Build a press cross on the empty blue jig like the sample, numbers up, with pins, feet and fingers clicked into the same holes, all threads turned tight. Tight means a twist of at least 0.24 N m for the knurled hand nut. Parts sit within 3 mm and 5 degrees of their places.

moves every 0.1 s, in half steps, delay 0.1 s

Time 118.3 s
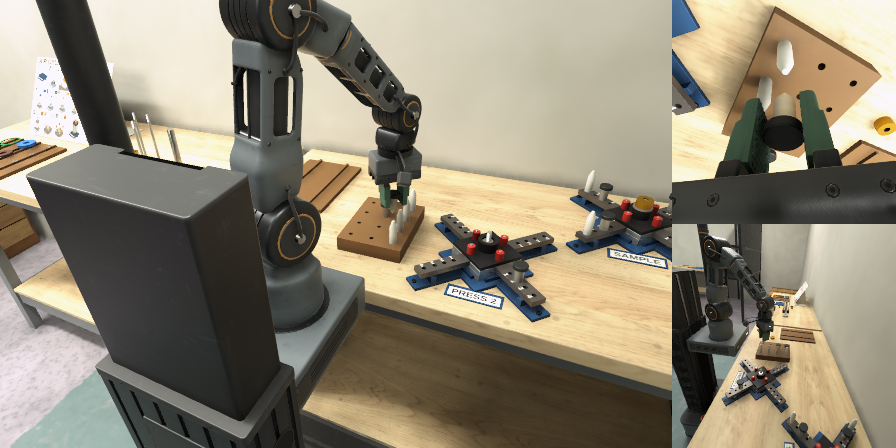C532 R529620457499600500403499476027e479519411

R631508486
R629508486
R631510486
R631512488
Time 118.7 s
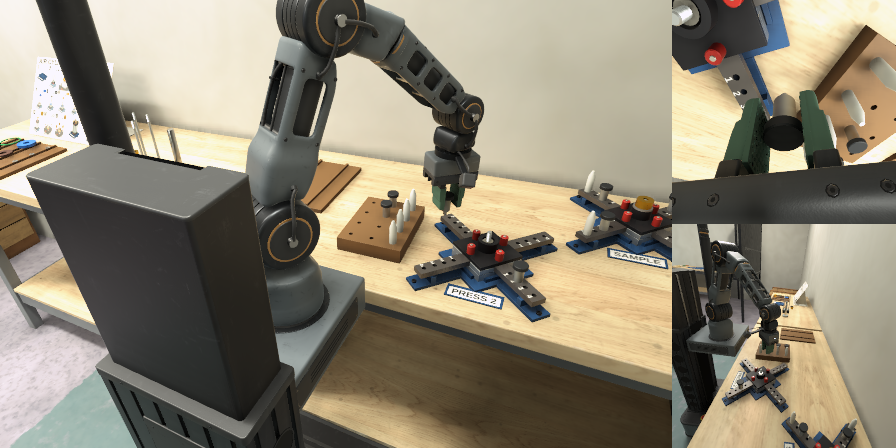C532 R557622454499600500403499476027e496524418

R629514488
R625520487
R615530489
R587540491
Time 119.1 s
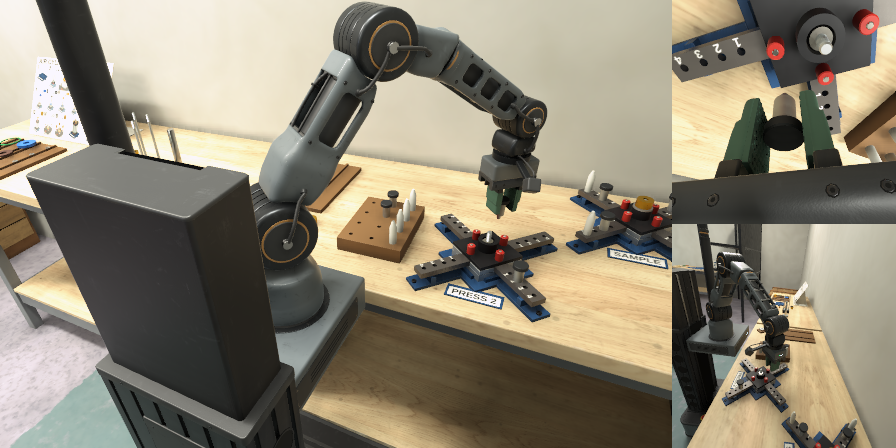C532 R584624450499600500403499476027e515534422

R554544495
R526534498
R508520500
R500514500
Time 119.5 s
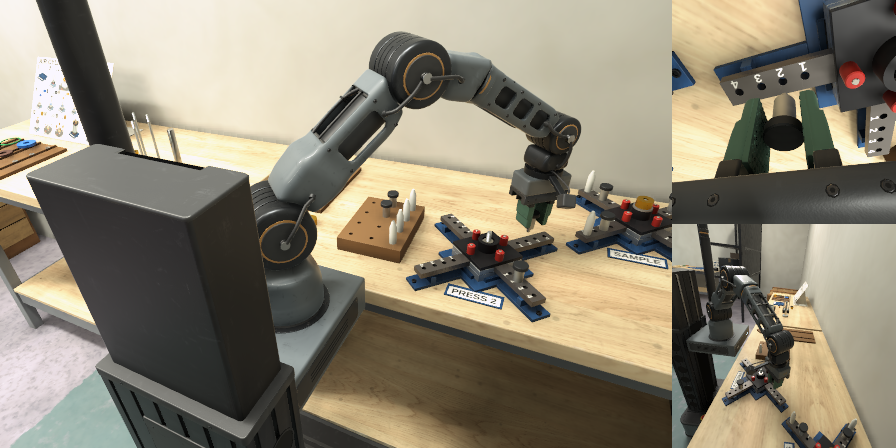C532 R597632449499600499403499476027e526544423

R500514500
R500512500
R500508500
hold
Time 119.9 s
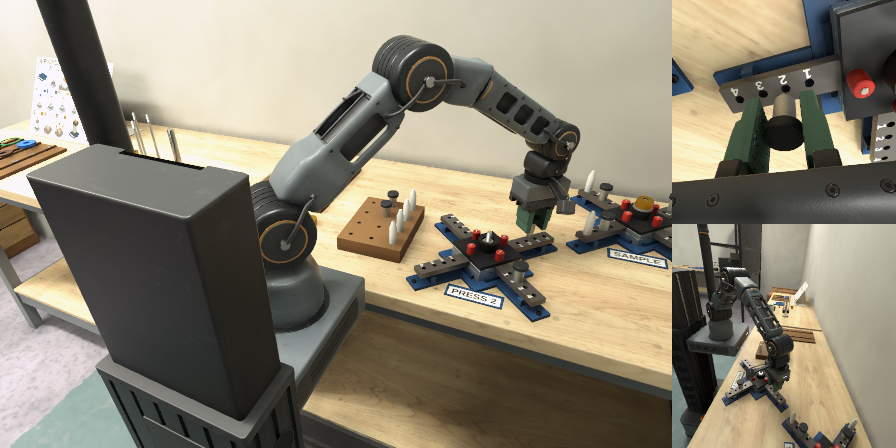C532 R597635449500600499403499476027e526545423

R500502500
R500502500
hold
hold
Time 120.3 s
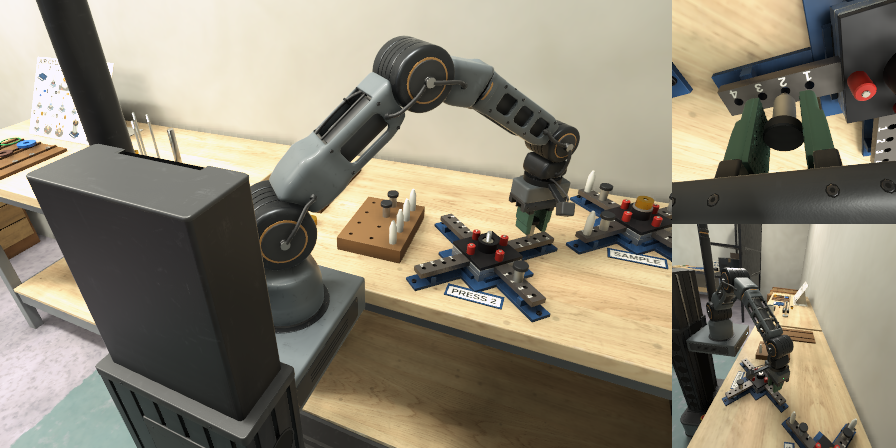C532 R597636449500600499403499476027e527545423

hold
R498504502498500500500
R498508502498498498500
R498512502
R500510500
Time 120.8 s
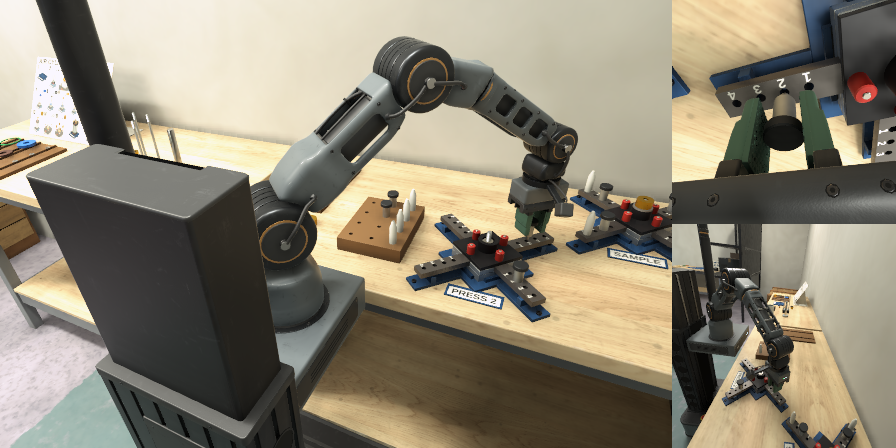C532 R597637449500600499403500476027e527546424

R500510500
R500508500
R500506500
hold
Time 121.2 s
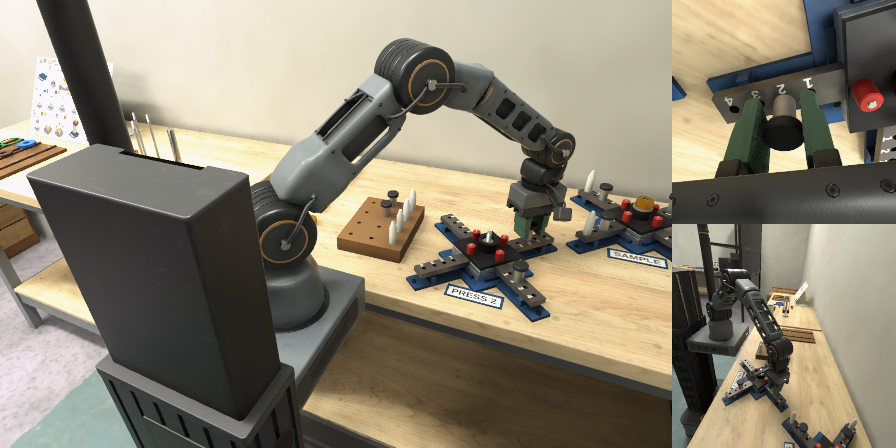C532 R597639449500600499403500475027e527546424

hold
R500498500
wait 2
R500506500
R500514500
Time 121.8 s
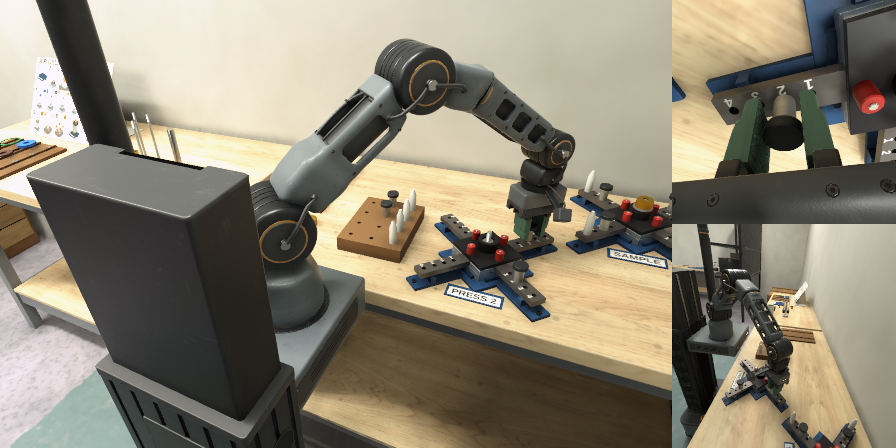C532 R597639449500600499403500475027e527547424

R500518500
R500524500
R500530500
R500536500
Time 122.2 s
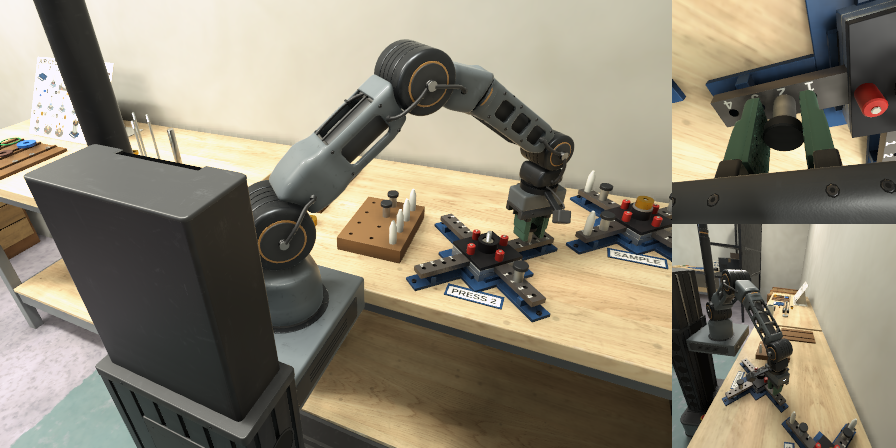C532 R597640449501600499403501475027e528547424

hold
R498534500
hold
hold
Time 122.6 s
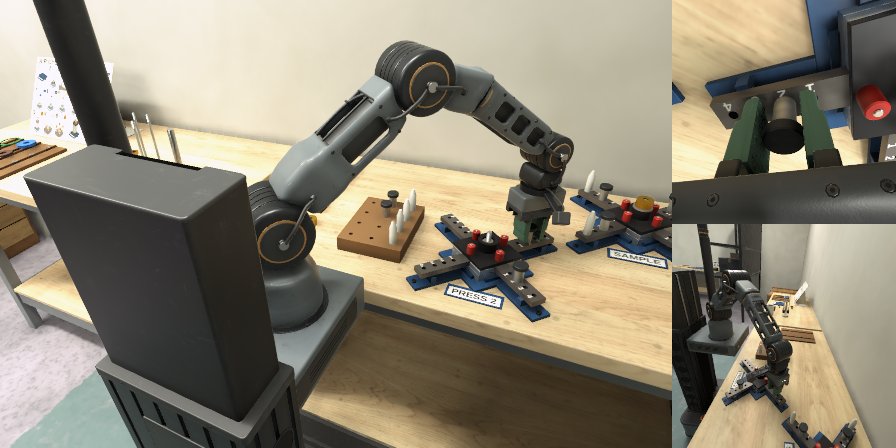C532 R597641449502600499403501475027e528547424

R500516500
R500502500500500502510
R500500500500500502509
hold
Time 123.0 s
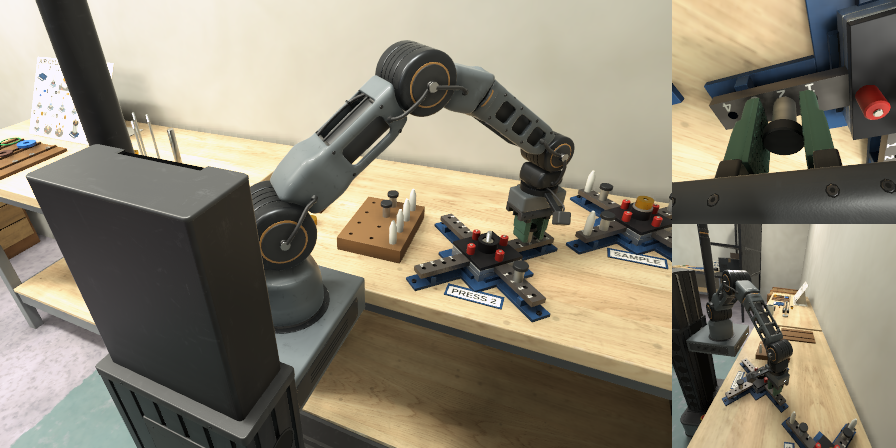C532 R597641449501600499403500475028e528547424

hold
R498498500
R498490500
R500480500
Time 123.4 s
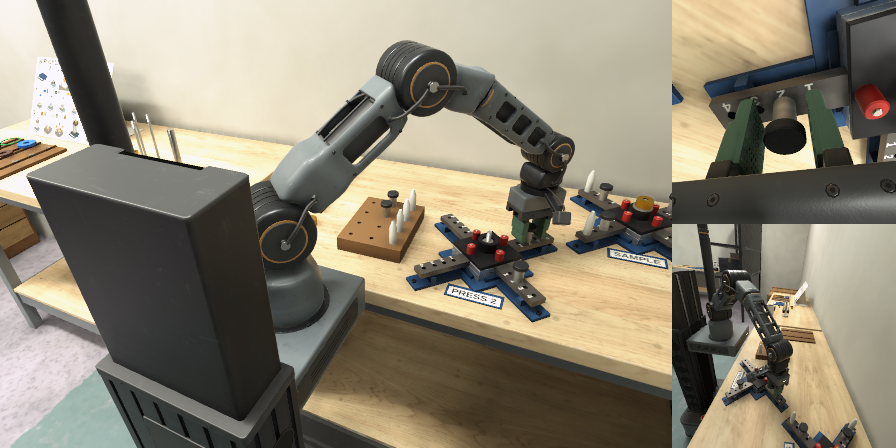C532 R597641449500600499403500475035e528547424

R500468500
R500460500
R500468500
R502480500
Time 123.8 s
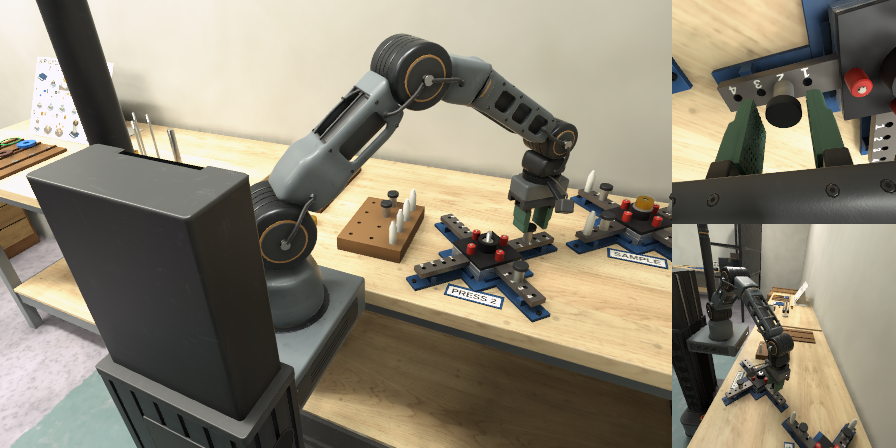C532 R597634449500600499403500475035e526545424

R504490502
R506498502
R504502500
hold
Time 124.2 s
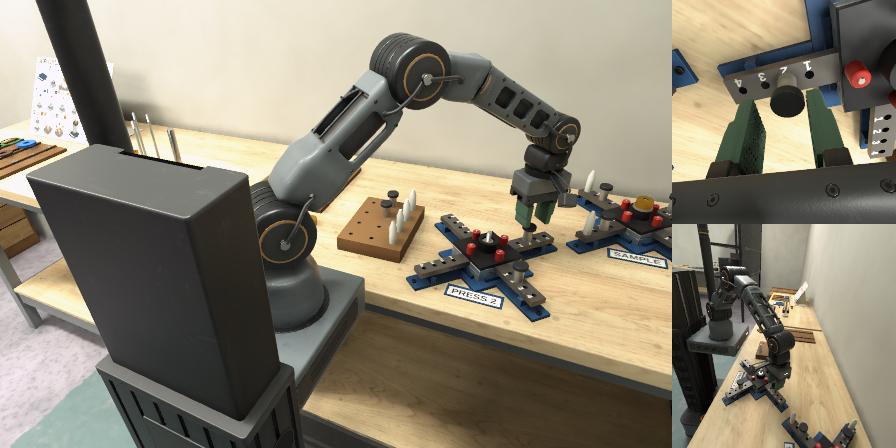C532 R598632449500600499403500475035e525544423

R500498500502500500500
R500500500502500500464
hold
hold
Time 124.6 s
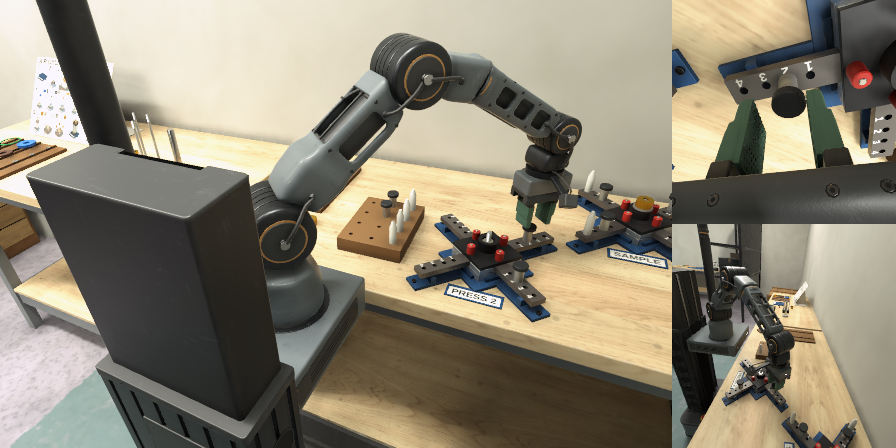C532 R598632449500600500403500475035e526544423

hold
hold
hold
hold
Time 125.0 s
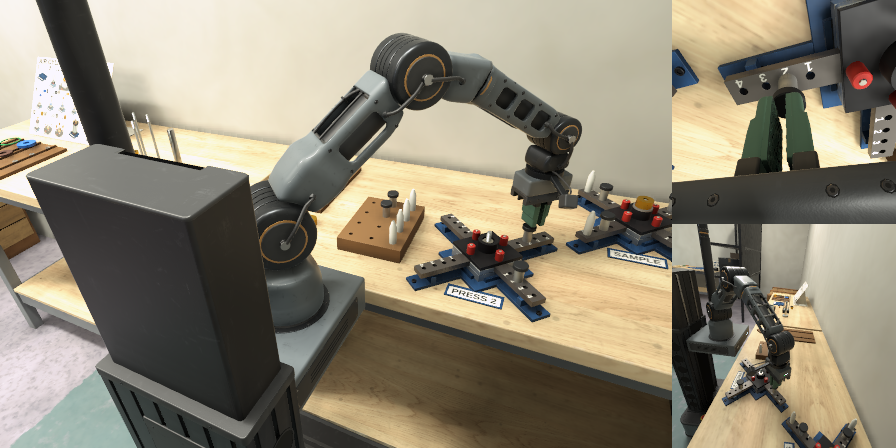C532 R598632449500600500403500475003e526544423

hold
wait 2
R500506500
R500512500
R500516500
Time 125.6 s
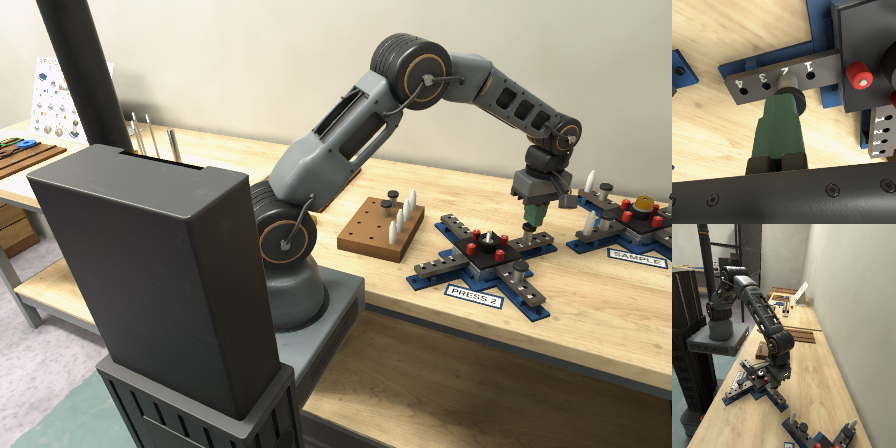C532 R598632449500600500403500475000e526544423

R500518500
R498520500
R498526500
R498534500
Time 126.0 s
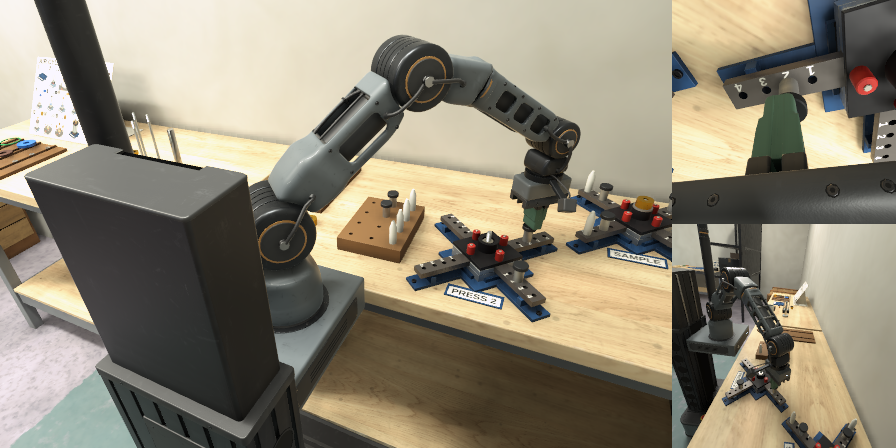C532 R598634449501600500403501475000e526545424

R498538500
R498538500
hold
hold
R498516500
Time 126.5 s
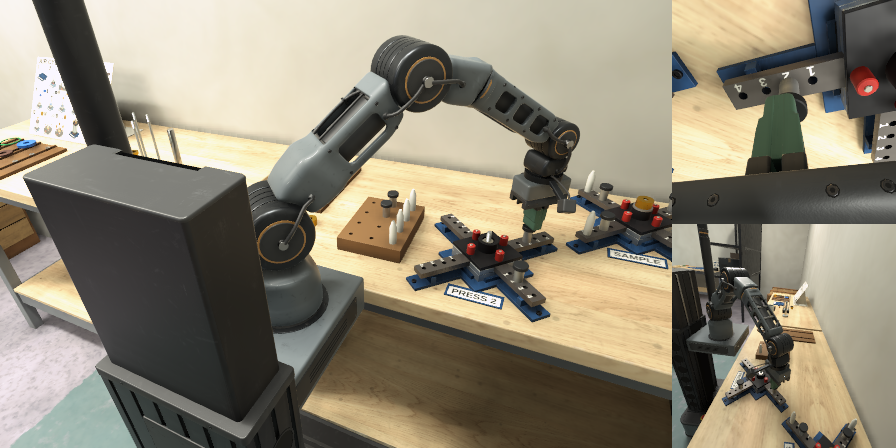C532 R598634449501600500403501475000e527545424

R498496500498500504538
R498488500
R496480502
R473468512
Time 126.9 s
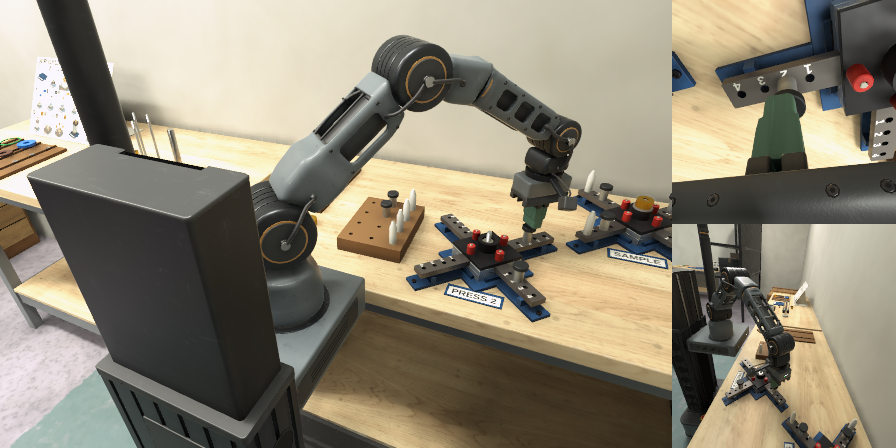C532 R598633449499600499403499475000e526545423

R444458525
R412462537
R389476546
R379490551
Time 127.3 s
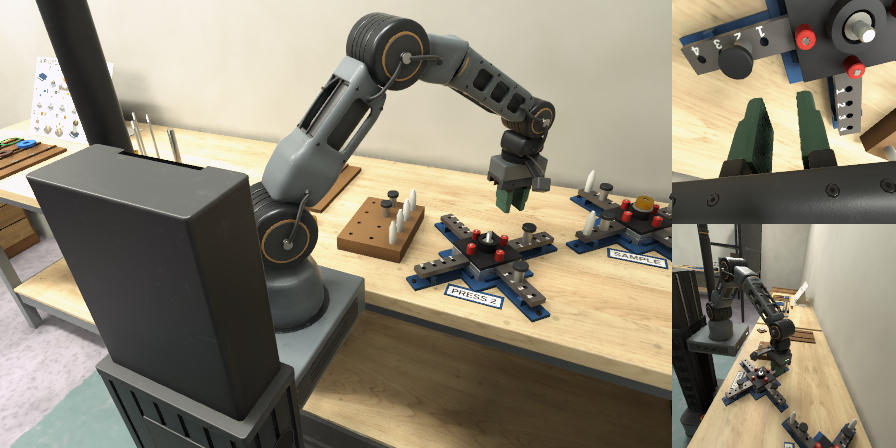C532 R584625455500600499403500475027e517537424

R375496553
R375500553
R375500553
R377502553
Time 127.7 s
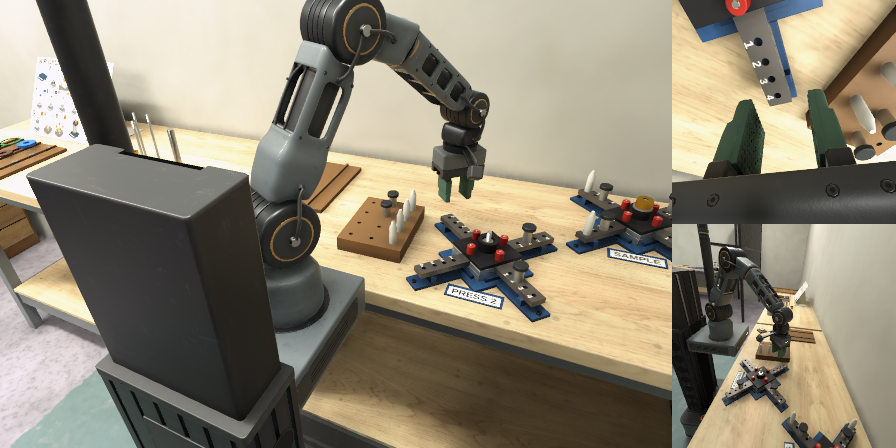C532 R557624467500600499403500475038e501528425

R379502551
R389506546500502500500
R405508540
R434512528
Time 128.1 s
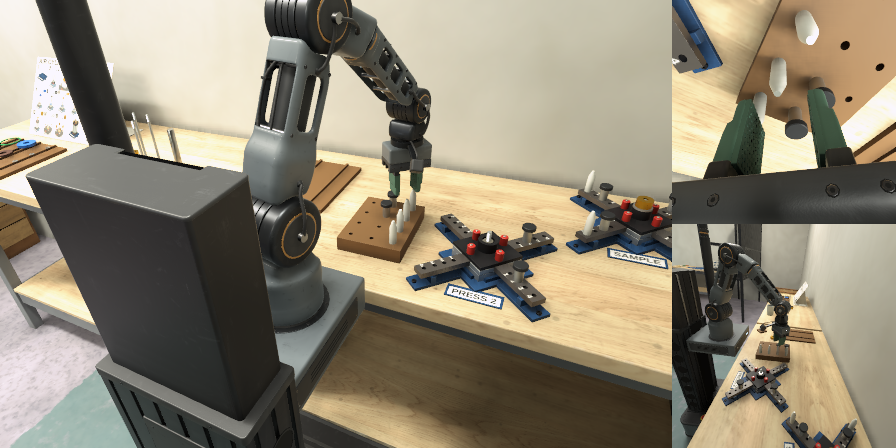C532 R534624477501600499403500476038e489524425

R463514518
R483510509
hold
hold
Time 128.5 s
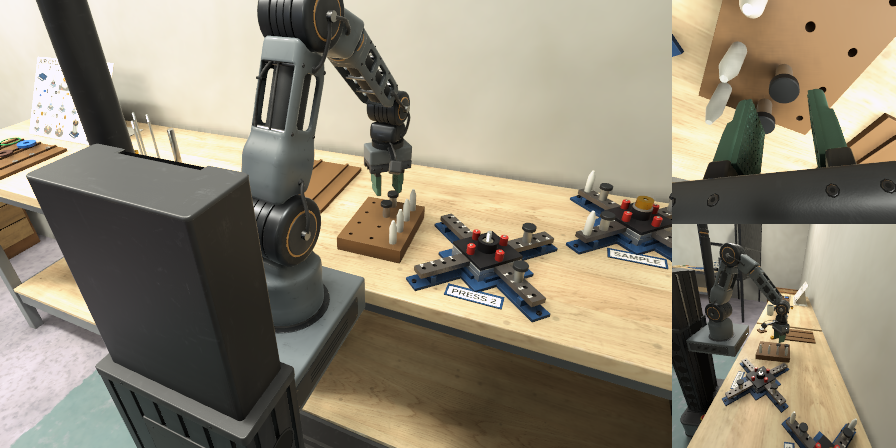C532 R524627481500600499403500476038e487524426

hold
R502514500
R502530500
R500548500
R500556500
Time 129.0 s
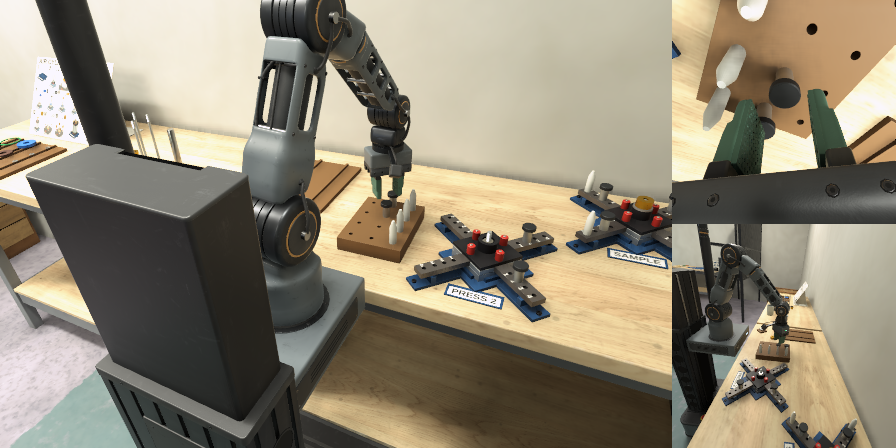C532 R525630481500600499403500476038e488524428

R500548500
R500530500500498500481
R500514500
R500506500
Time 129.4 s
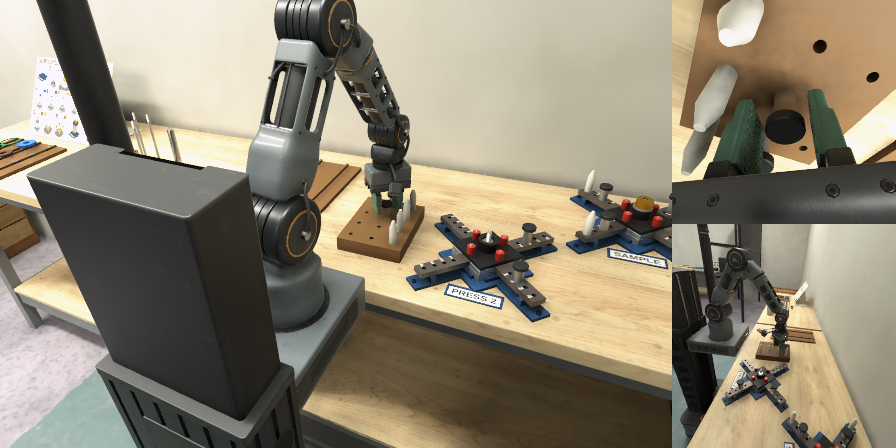C532 R525640481500600499403500476038e492527433

hold
R500500500
hold
hold
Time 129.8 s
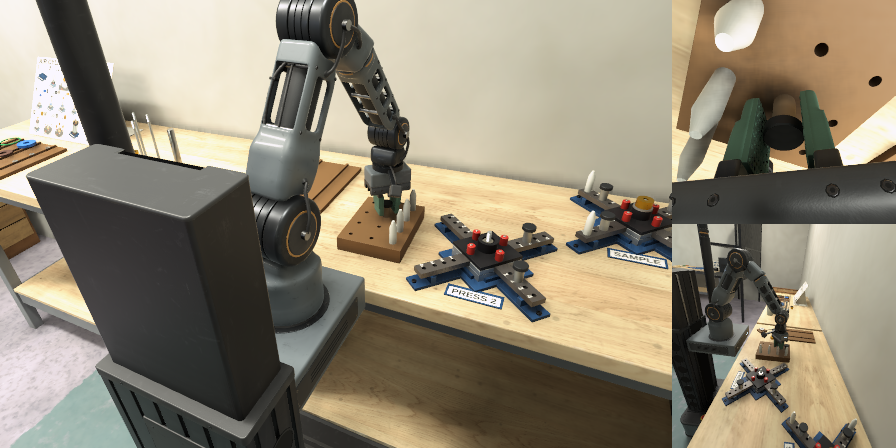C532 R525640481500600499403500475027e492528434

R500500500500502500492
hold
hold
R500486500
R500468500
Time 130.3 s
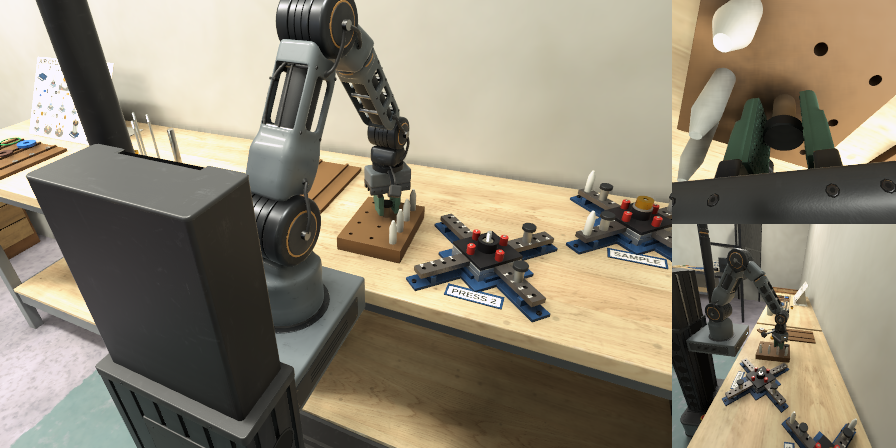C532 R525640481500600499403500476027e492528434

R500442500
R502422496
R516420469
R534434436
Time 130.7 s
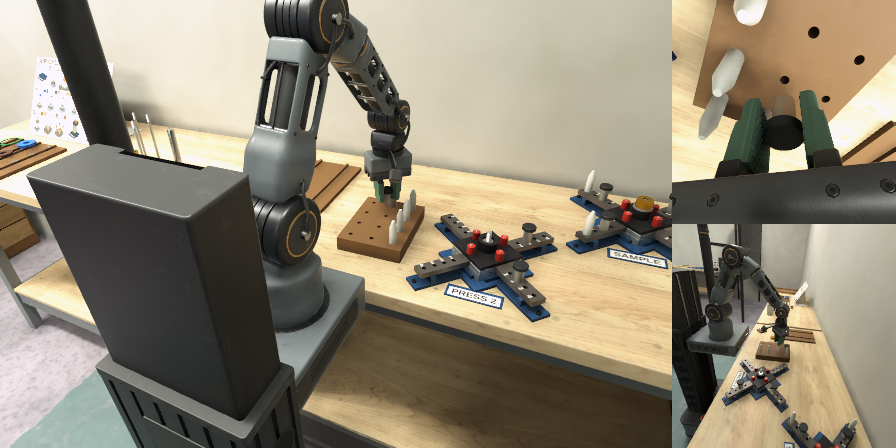C532 R525629481500600499403500476027e488524427

R547464411
R552490401
R554508397
R554516395
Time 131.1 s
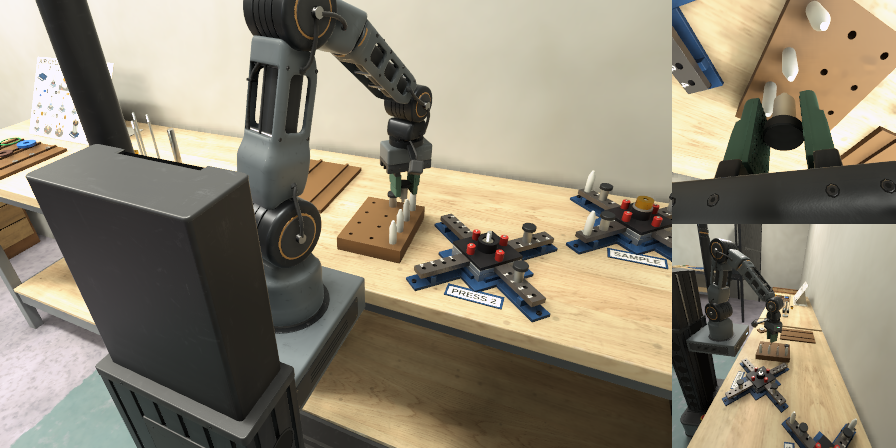C532 R534620464500600500403500476027e484521416

R554526397
R552532403
R543540418
R532544440
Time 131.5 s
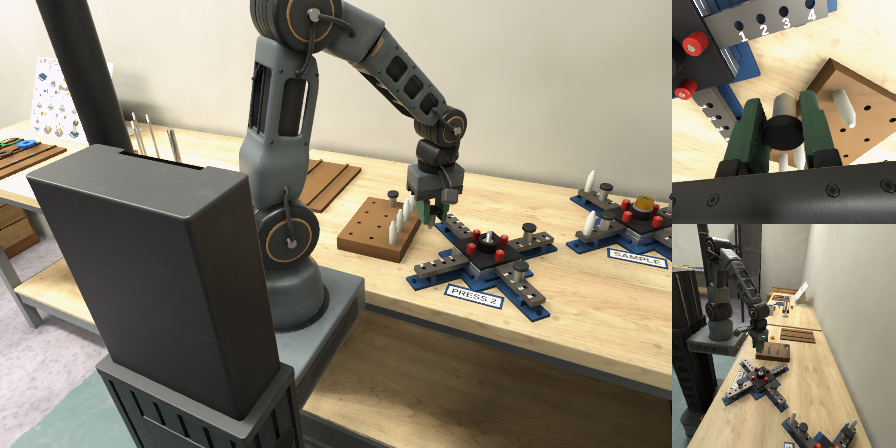C532 R544624444500600500403500476027e487521412

R518542465
R509534485
R502524494
R500516498
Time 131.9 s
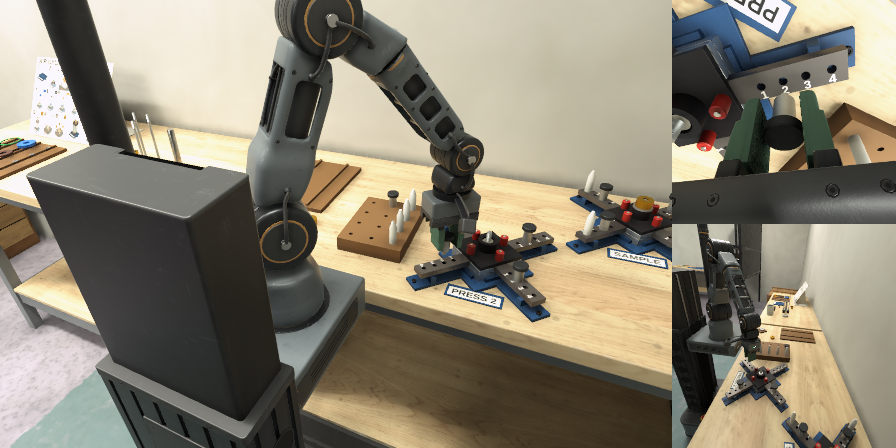C532 R550633433500600499403500476027e494522412

R500510500
R500506500
R500504500
hold
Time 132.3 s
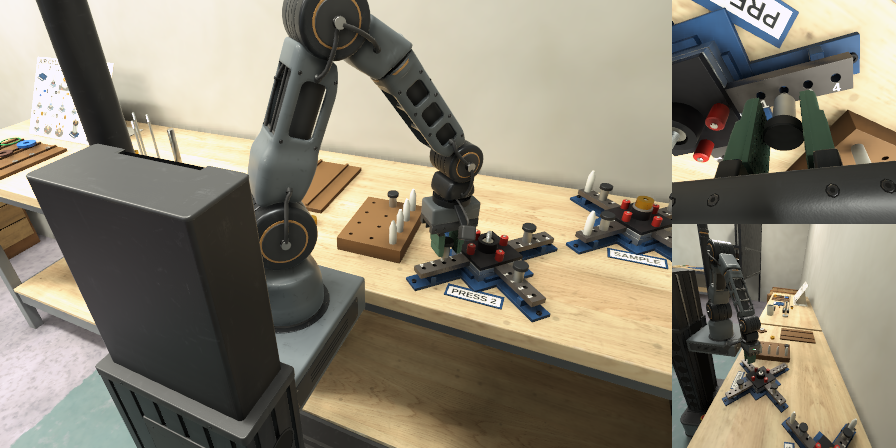C532 R550635433500600499403500476027e495523413

R500502500
hold
hold
hold
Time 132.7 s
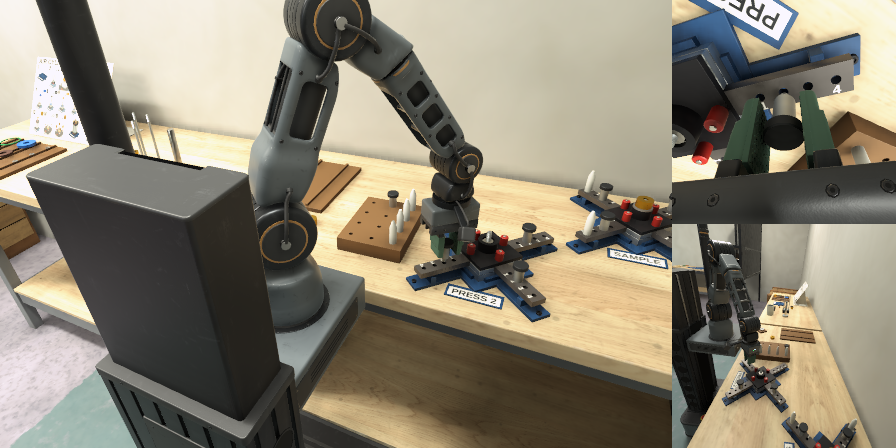C532 R550636433500600499403500476027e496523413

R502504500
R502510500
R502512500
R500512500
hold
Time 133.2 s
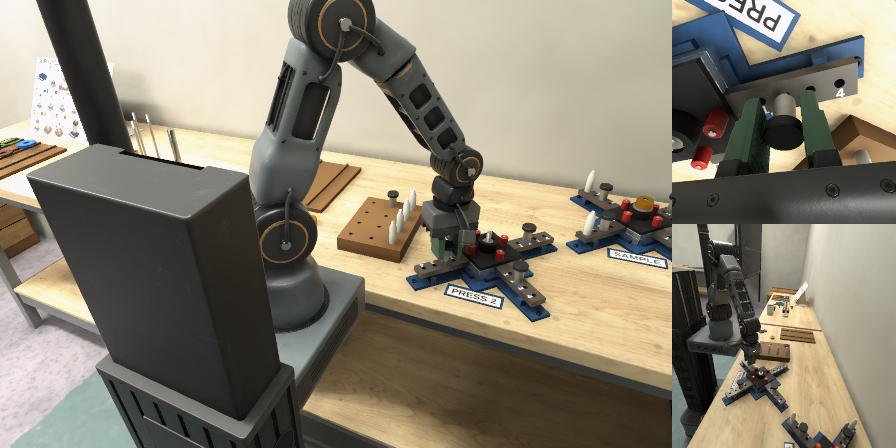C532 R550638433500600499403500476027e497524413

hold
hold
R500506500
R500512500
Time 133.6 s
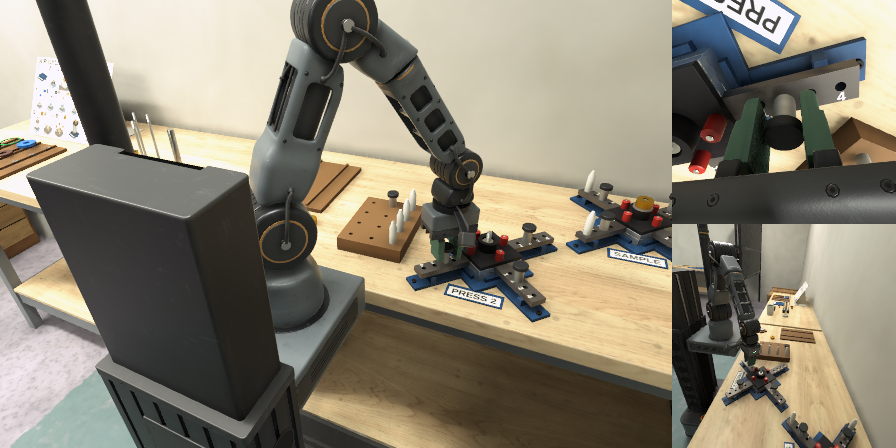C532 R550639433500600499403500476027e498524414

R500514500
R500518500
R500522500
R500526500
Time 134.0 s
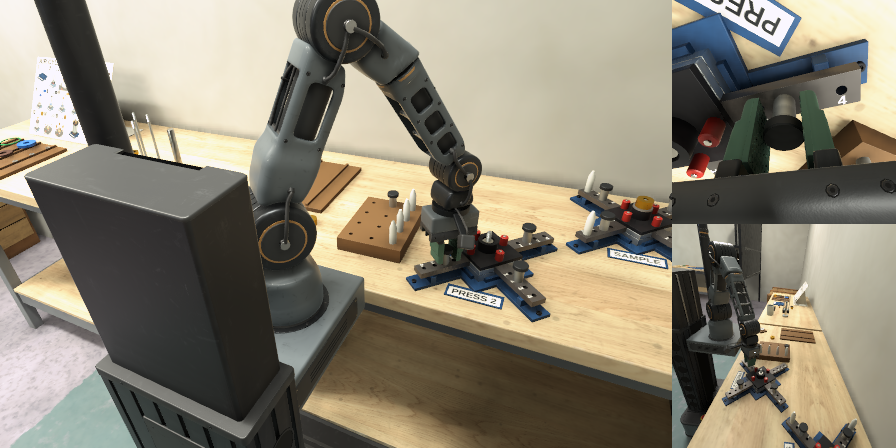C532 R550640433500600499403500476027e499524414

R502526500498498502500
hold
hold
hold
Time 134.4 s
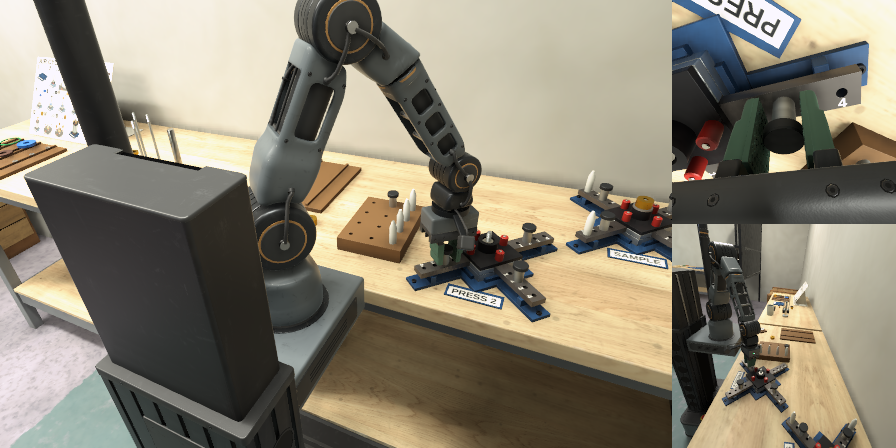C532 R550641433500600498403500476027e500525414

R502510502
R502502500500500502510
R502498500500500502509
hold
R500500500500500500500
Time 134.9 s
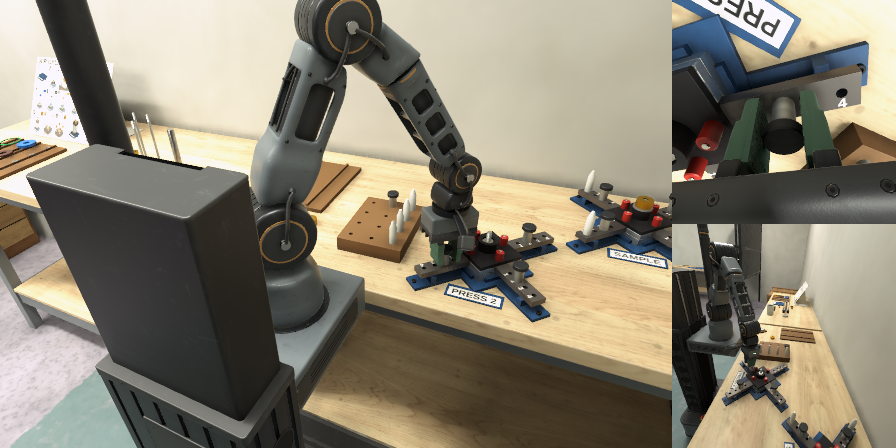C532 R550641433500600498403500476030e499525414

R498498500
R500490500
R500480500
R500462500
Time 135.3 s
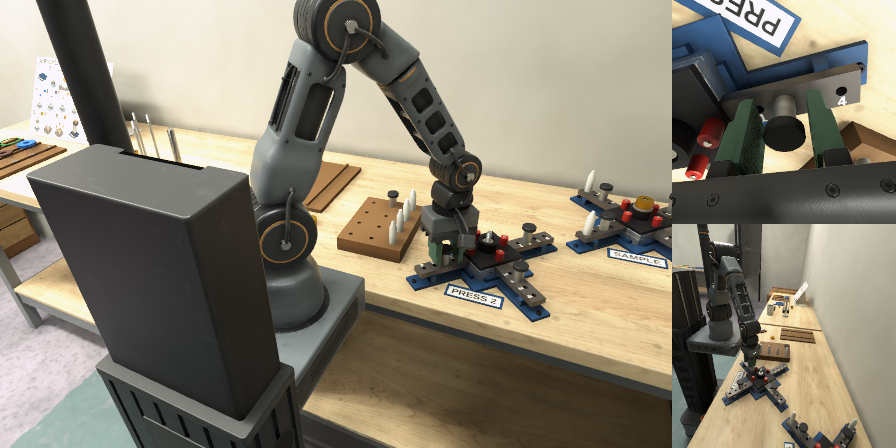C532 R550640433500600498403500476035e499524414

R498446508
R486440539500500500503
R473446577
R466464602
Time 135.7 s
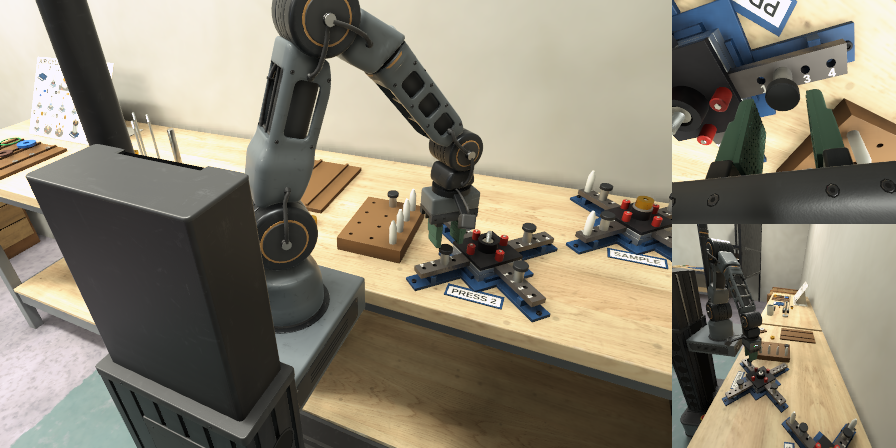C532 R549629436500600499403500476035e491522412

R461482614
R461496618
R459500618
R459504618
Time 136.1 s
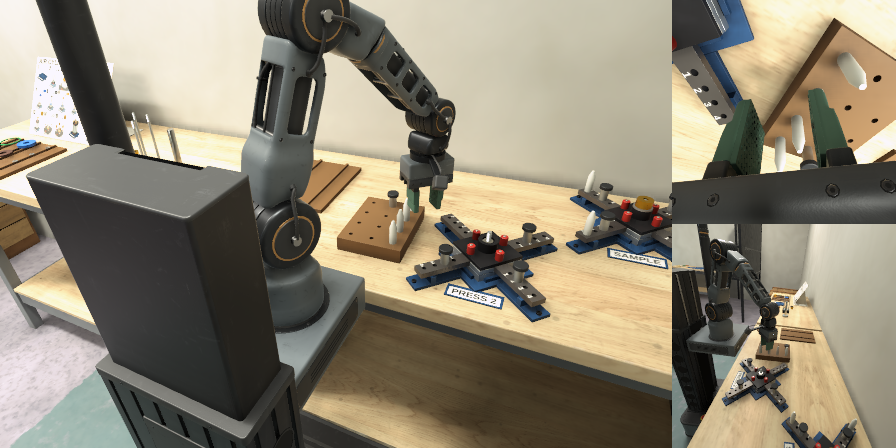C532 R542624457500600498403500476038e488522418

R461506616
R466508602
R471510584504500500500
R480514559
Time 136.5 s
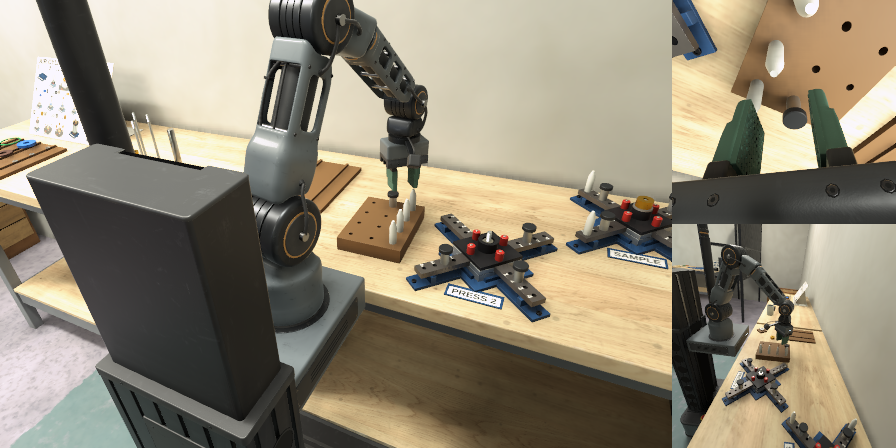C532 R533625484500600498403500476038e490525429

R488514535
R495510516
hold
hold
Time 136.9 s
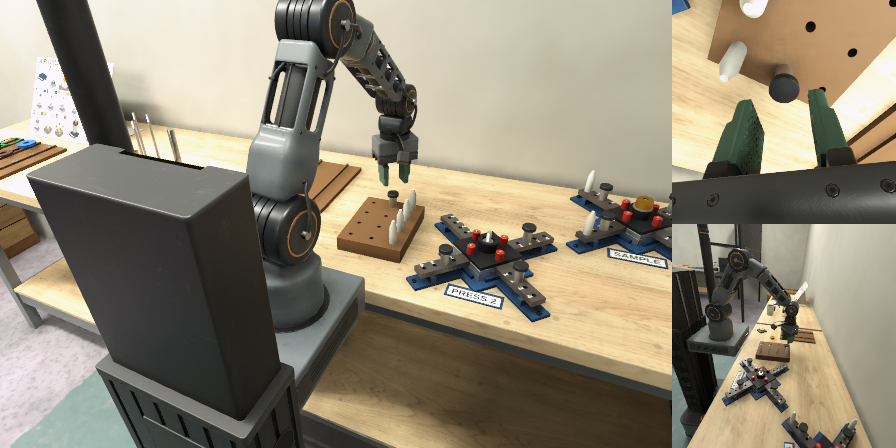C532 R530627493500600499403500475038e491528435

hold
R502514500
R502530500
R500546500
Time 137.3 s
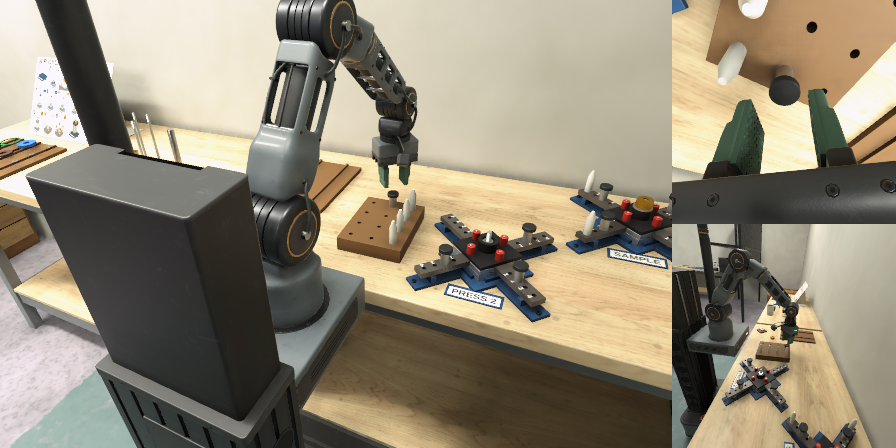C532 R530629493500600500403500476038e492528435

R500556500
R500546498
R500530500500500500480
R500514500
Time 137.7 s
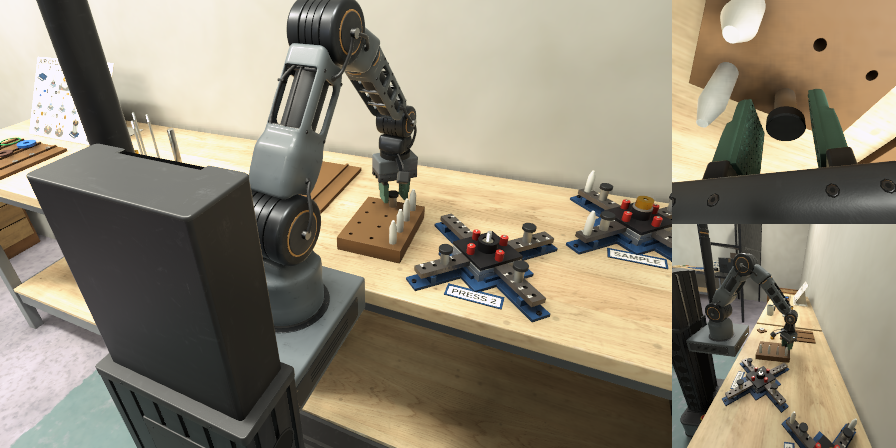C532 R530639493500600500403500476038e495532440

R500506500
hold
hold
hold
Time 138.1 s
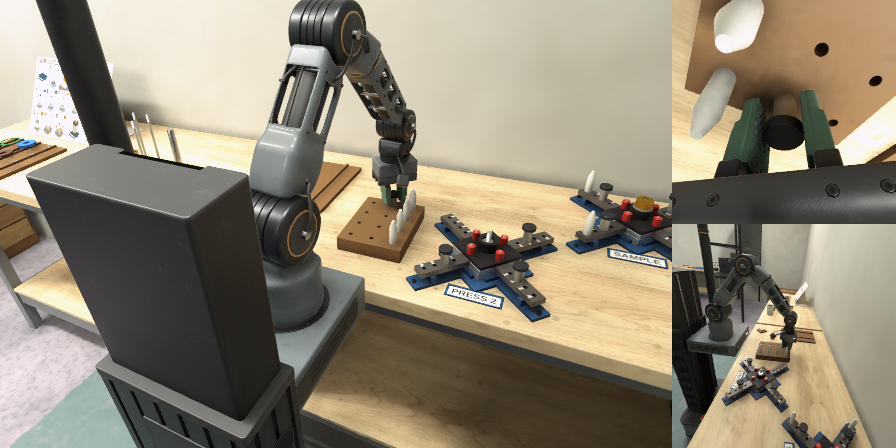C532 R530641493500600500403500476027e495532441

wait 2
R500484500
R500462500
R500428500
R504406496
